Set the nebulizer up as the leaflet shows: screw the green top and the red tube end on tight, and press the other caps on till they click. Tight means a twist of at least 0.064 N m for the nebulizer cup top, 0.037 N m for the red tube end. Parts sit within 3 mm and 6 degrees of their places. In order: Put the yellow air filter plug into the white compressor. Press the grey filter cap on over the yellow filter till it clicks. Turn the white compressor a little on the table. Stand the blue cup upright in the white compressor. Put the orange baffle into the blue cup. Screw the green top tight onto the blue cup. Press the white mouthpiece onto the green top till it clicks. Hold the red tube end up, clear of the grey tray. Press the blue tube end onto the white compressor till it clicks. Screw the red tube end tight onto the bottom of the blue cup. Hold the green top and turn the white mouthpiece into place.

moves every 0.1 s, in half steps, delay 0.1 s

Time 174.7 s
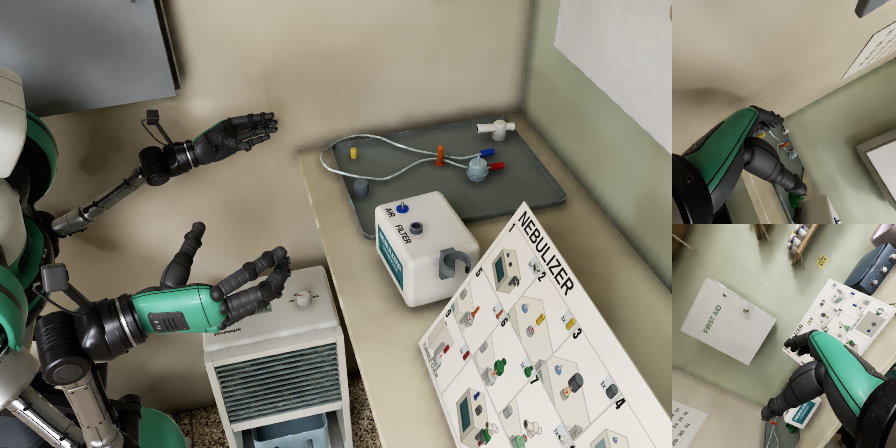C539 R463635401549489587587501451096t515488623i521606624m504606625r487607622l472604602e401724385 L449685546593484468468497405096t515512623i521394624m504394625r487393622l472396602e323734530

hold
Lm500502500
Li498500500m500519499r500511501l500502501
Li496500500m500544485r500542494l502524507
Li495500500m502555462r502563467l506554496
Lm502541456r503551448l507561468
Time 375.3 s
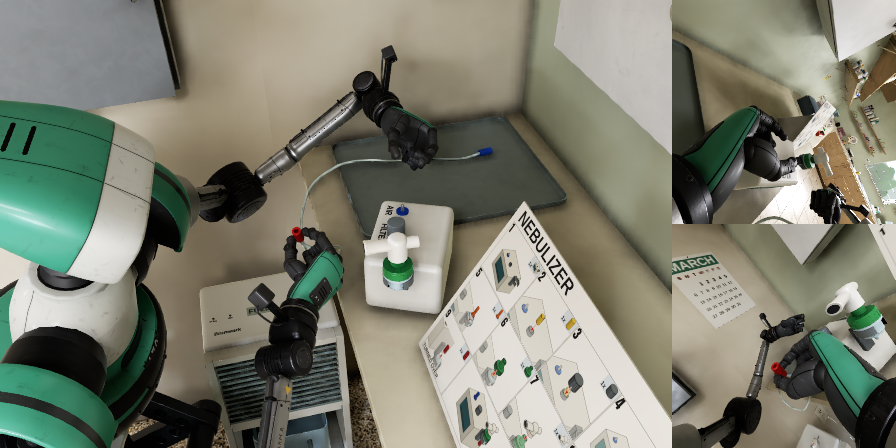C539 R475680456463505593589472537002t515535624i516560625m507545563r490542556l478542551e453710324 L521671496478501403405475521018t515476624i515430625m506456574r490460566l479461560e439703519

R523534432482528514500e448512451 L557520527520470521500
R528526437478528513500 L555520529520468519500
R531522441476528513500 L553520531520468517500
R541518449476526511500 L548522532518468514500
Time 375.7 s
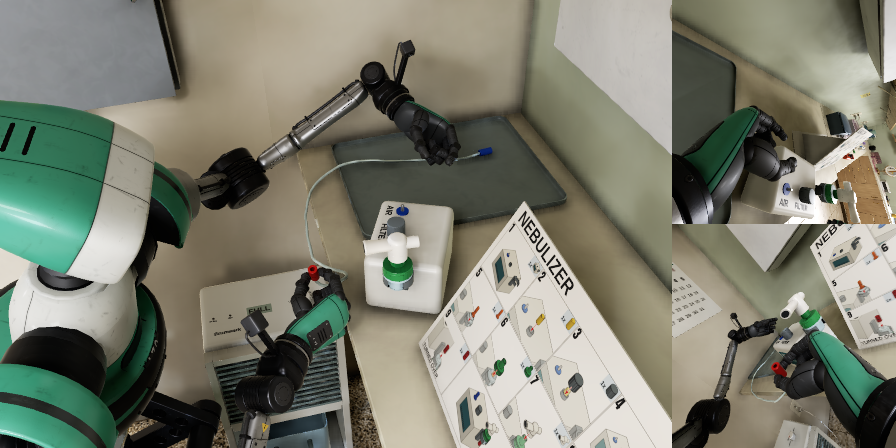C539 R481688442482512598597484520002t515535624i516560625m507545563r490542556l478542551e440715314 L534676502497513401408461498018t515476624i515430625m506456574r490460566l479461560e441696521

R550516454476526511500 L546522532518468514500
R557514461476526511500 L544522534520468515500
R561510467478526511500e526478501 L542520535520468515500
R556508475481522510500 L538522537518468514500
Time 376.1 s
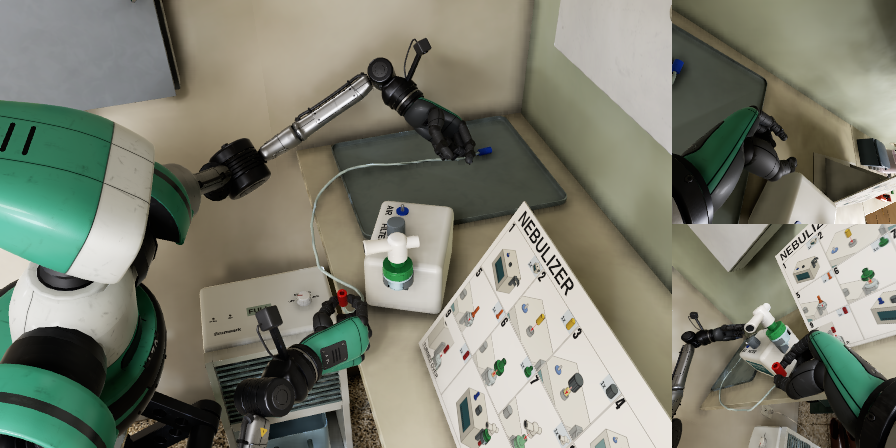C539 R493693431501529596600496501002t515535624i516560625m507545563r490542556l478542551e440712310 L546682511519529406417453469018t515476624i515430625m506456574r490460566l479461560e442692523

R545506481485518508500 L536522537519468512500
R525504491 L534520538521468513500
R508500497 L531518540521468511500
R500498498498500500500 L527516540519466510500
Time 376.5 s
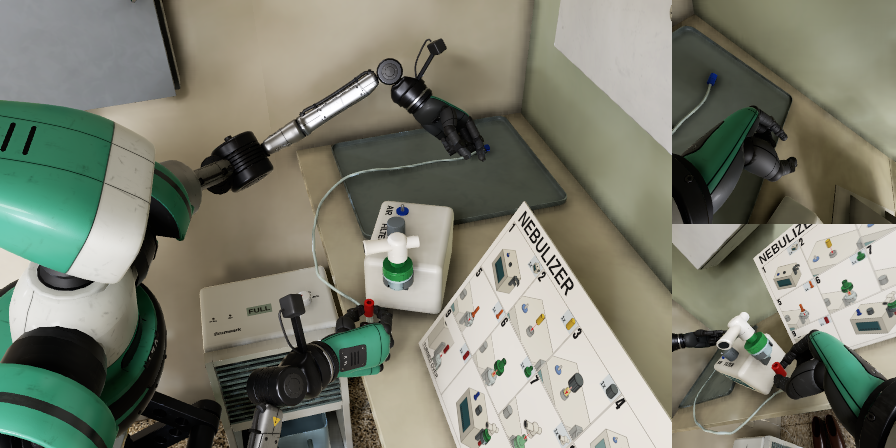C539 R501694428509537593600500491002t515535624i516560625m507545563r490542556l478542551e444709311 L553686518534541415430451448018t515476624i515430625m506456574r490460566l479461560e443688523

L525516539519466510500
L523516541521468509500
L521516543521468509500
L517514542521466507500
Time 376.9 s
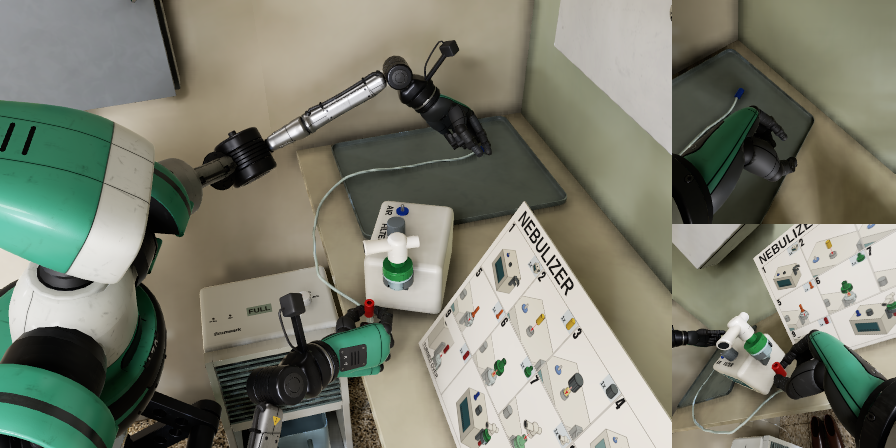C539 R501694428509538592600500491002t515535624i516560625m507545563r490542556l478542551e445709311 L560691528550557434450457425018t515476624i515430625m506456574r490460566l479461560e445686523

L515510544521466507500
L513510544521468507500
L511510544521468507500
L507508543522468505500
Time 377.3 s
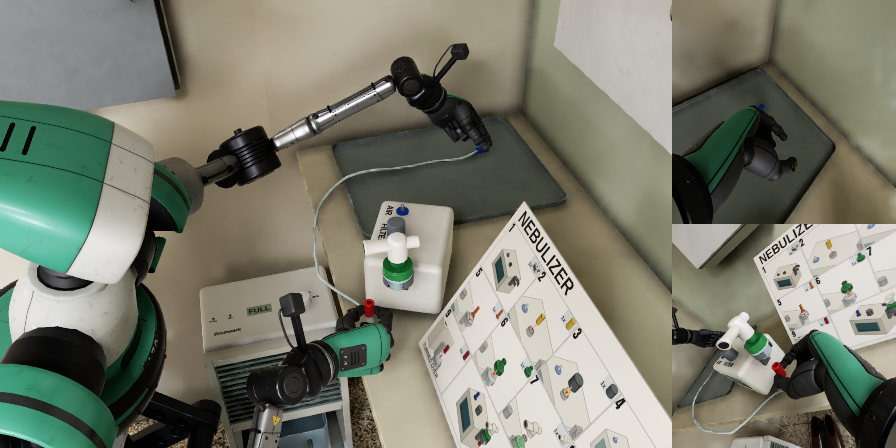C539 R501694428509538592600500491002t515535624i516560625m507545563r490542556l478542551e445709311 L563694538559568456472467410018t515476624i515430625m506456574r490460566l479461560e448684522

L505506543522468503500
L501504542522468503500
L497504540524468503500
L495502540524468503500
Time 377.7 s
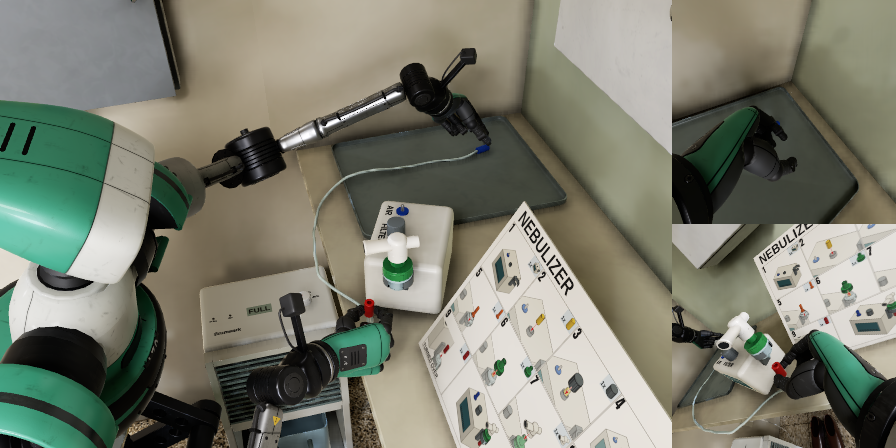C539 R501694428509538592600500491002t515535624i516560625m507545563r490542556l478542551e445709311 L564696548565574482494481402018t515476624i515430625m506456574r490460566l479461560e451683520

Rt502512496i503486495r500501500 L495506540524468503500
L501520538522472503500
L508538533518476502500e523500481
L513544522510484501500
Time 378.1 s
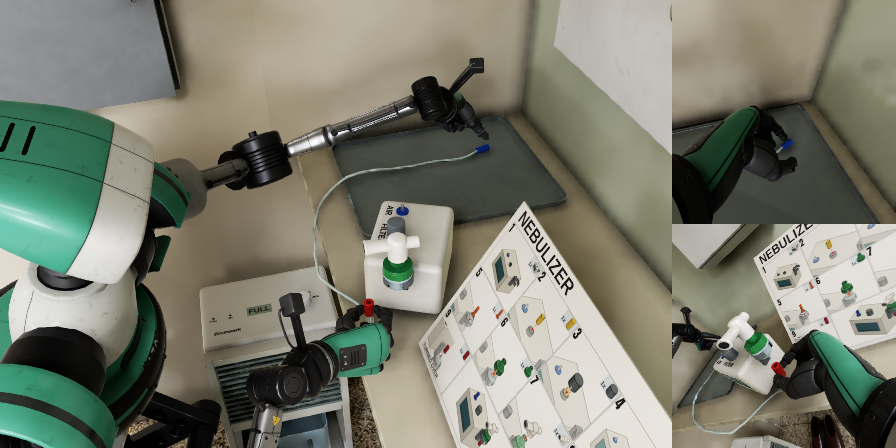C539 R501694428509537592600500491002t516535624i517560625m507545563r490543556l478542551e445709311 L564699558564576507515497401018t515476624i515430625m506456574r490460566l479461560e454684517

R500500500 L515542510
L510526503
L504510500502500500500
hold
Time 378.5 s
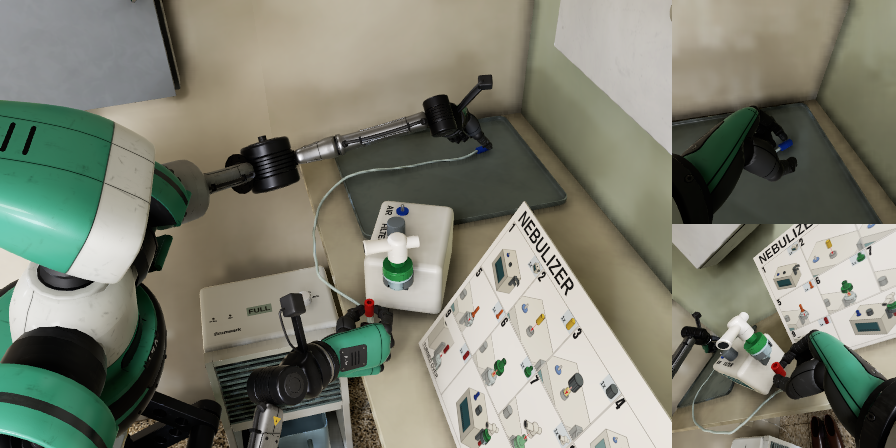C539 R501694428509538592600500491002t516535624i517560625m507545563r490543556l478542551e445709311 L567706560563576513520500402018t515476624i515430625m506456574r490460566l479461560e458684514

hold
hold
hold
L497506506500490496500
L495512509501478494500
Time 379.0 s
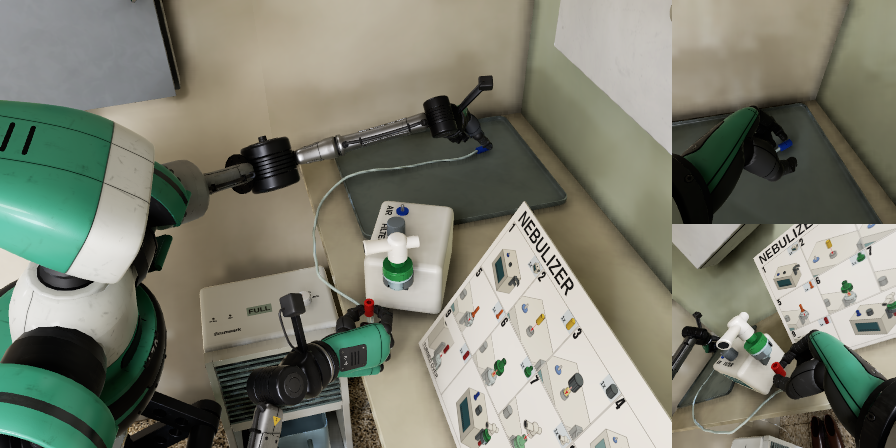C539 R501694428509537592600500491002t516535624i517560625m507545563r490543556l478542551e445709311 L567706560563576513520500402018t515476624i515430625m506456574r490460566l479461560e458684514

L495518511503470492500
L497520512503470492500
L498528514503476494500
L500532516502484496500
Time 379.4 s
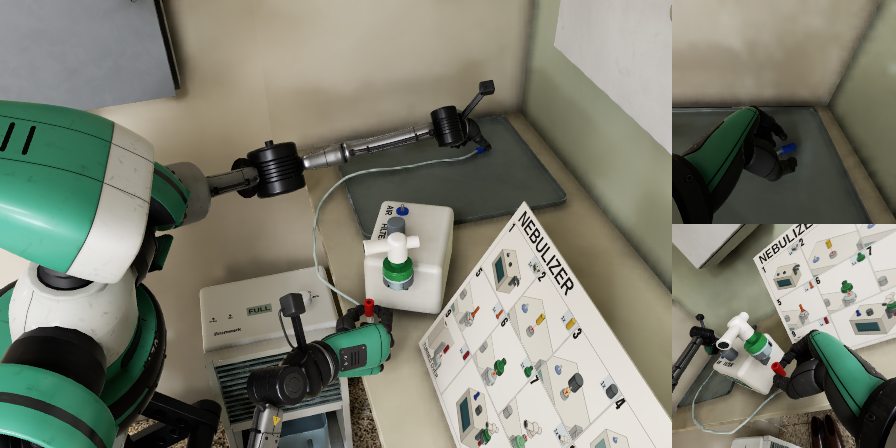C539 R501694428509538592600500491002t516535624i517560625m507545563r490543556l478542551e445709311 L566710563564573526537500407018t515476624i515430625m506456574r490460566l479461560e462685510

L502530514
L505526509500498498500
L504516502
hold
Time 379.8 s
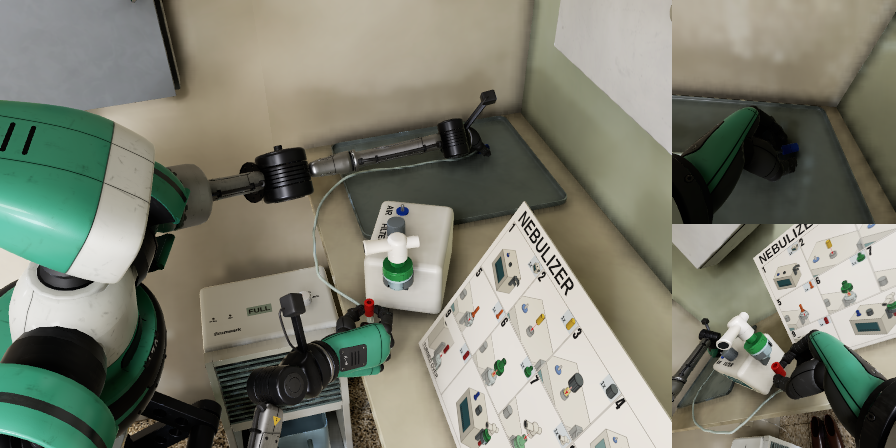C539 R501694428509538592600500491002t516535624i517560625m507545563r490543556l478542551e445709311 L567716566563571531544500410018t515476624i515430625m506456574r490460566l479461560e465685505

hold
Lt499498500i500502500
Lt499496500i500504500
hold
L500502502t499495500i500505500
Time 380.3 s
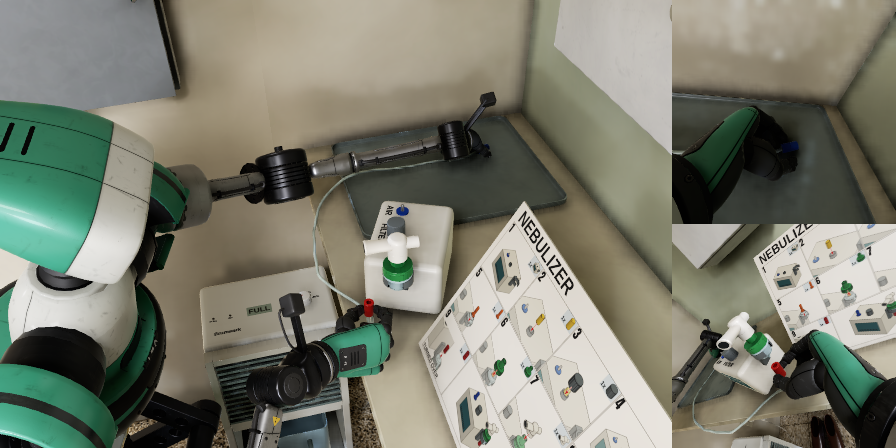C539 R501694428509537592600500491002t516535624i517560625m507545563r490543556l478542551e444709311 L567716566563571531544500410016t516475624i515431625m506456574r490460566l479461560e465685505

Lt499495500i500504500
Lt499495500i500505500
Lt499494500i500505500
Lt498493499i500505500
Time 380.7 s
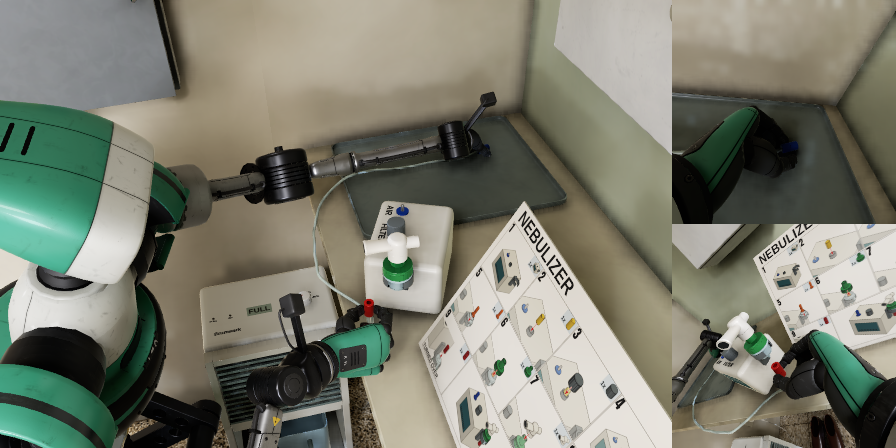C539 R501694428509537592600500491002t516535624i517560625m507545563r490543556l478542551e444709311 L567716565563571531544500410011t516472625i515436625m506456575r490460566l479461560e465685505

Lt498493499i500505500
Lt499494500i501506500
Lt499496499i501505499l500500499
Lt500490497i502511496m500500497r500499498l500500498
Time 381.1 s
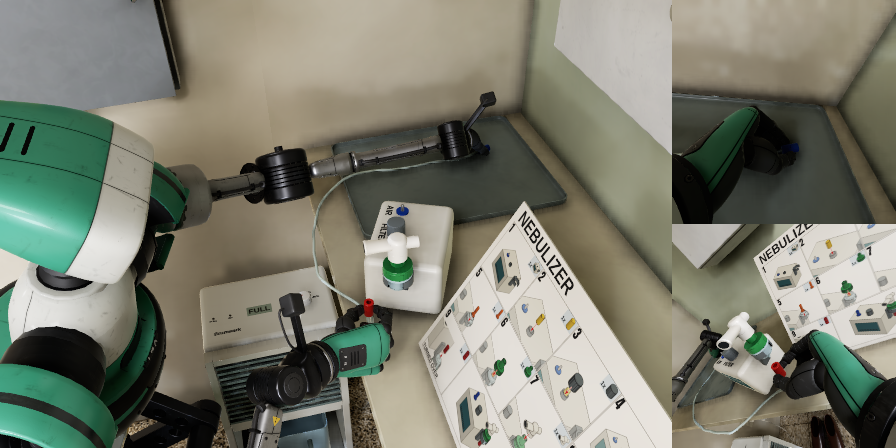C539 R501694428509537592600500491002t516535624i517560625m507545563r490543556l478542551e445709311 L567716566563571531544500410004t516467625i515440626m506456575r490460566l479461560e465685505

Lt501484494i503516493r500500497l500500497
Lt501482493i503517493m500500497r500500497
Lt501481493i503517493m500500497r500500497l501500497
Lm500500497r500500497
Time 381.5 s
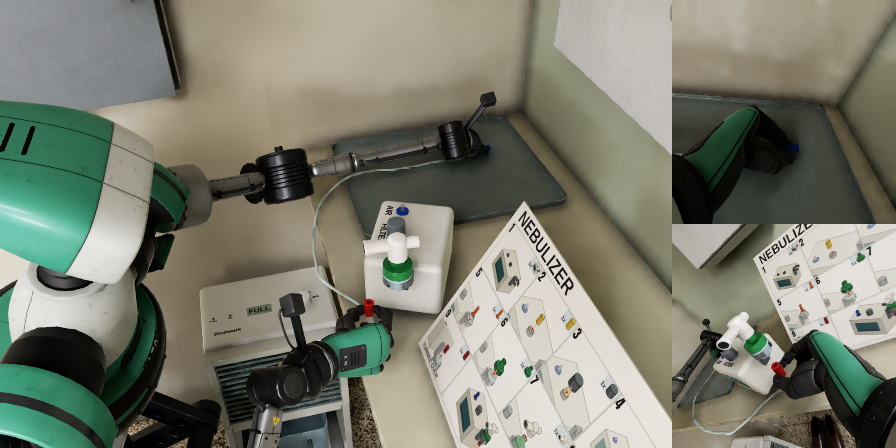C539 R501694428509537592600500491002t516535624i517560625m507545563r490543556l478542551e444709311 L567716566563571531544500410002t517466625i517442625m506456572r490460564l479461557e465685505

Lt500482494m500500497r500500497l501499498
Lm500500497r500500497l500500498
hold
Lt501482494m500500497r500499497l500500498
hold
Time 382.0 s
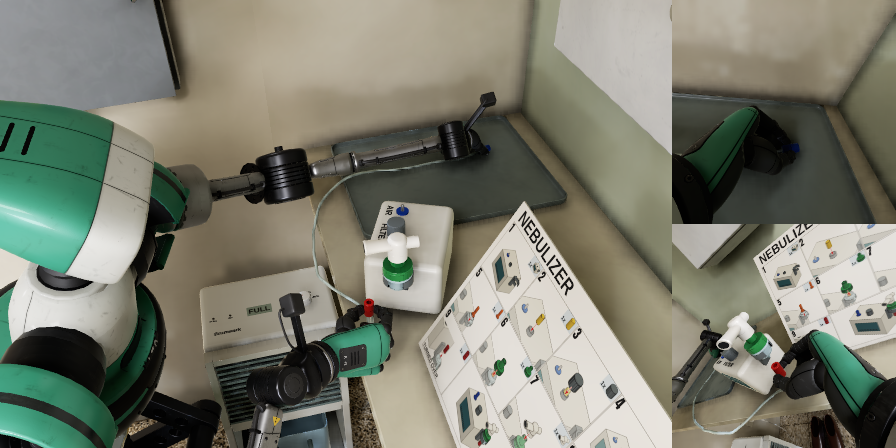C539 R501694428509537592600500491002t516535624i517560625m507545563r490543556l478542551e445709311 L567716566563571531544500410002t517466624i518442626m506456567r490460559l479460553e465685505

Lm500500497l500499498
hold
Lm500499498r499499499l500499499
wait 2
L495478493r500499499l500499499
L490456485500500502500
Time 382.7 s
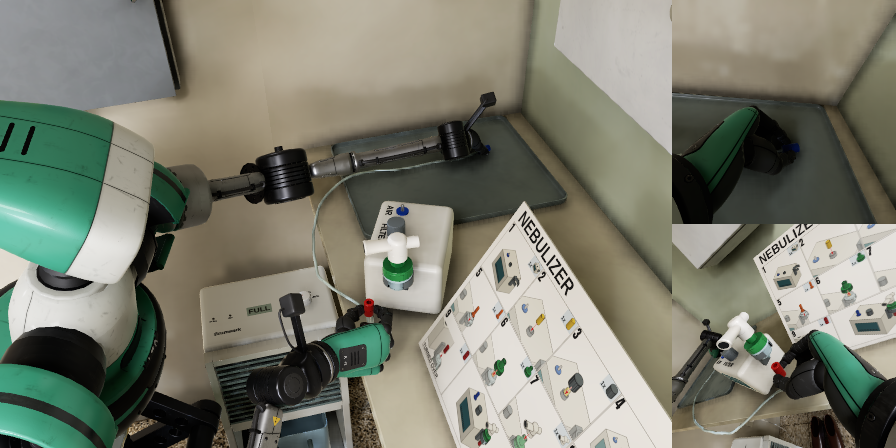C539 R501694428509537592600500491002t516535624i517560625m507545563r490543556l478542551e445709311 L567716566563571531544500410002t517466624i518442626m506455563r490458557l478459551e465685505

L489442474497506506500t502484495i500515495r500498499
L488442466495514509500t503482494i501516494
L491450461494522515500i502517493
L493462459492528519500i503518493
